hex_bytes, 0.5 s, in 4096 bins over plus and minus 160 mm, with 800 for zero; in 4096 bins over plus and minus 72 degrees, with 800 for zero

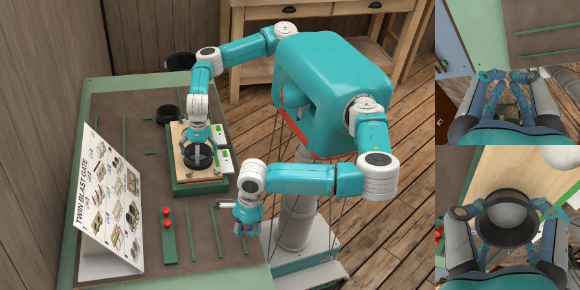R -47 1012 1093, 0 100 0, 100 0 -2, 91, tips 0 -53 123, 52 0 123, 0 52 123, -52 0 123. L 99 945 706, -1 100 -1, -72 0 69, 12, tips 0 13 123, 13 0 123, 0 -13 123, -13 0 123. Base. Camera 1135, 1 67 75, 100 -2 0

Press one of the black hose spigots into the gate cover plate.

7F87F67B08047F680064380080080080180080C80080080080180080C7FE7FB7FC800800800E68800800800800800800800800800800800800800800800
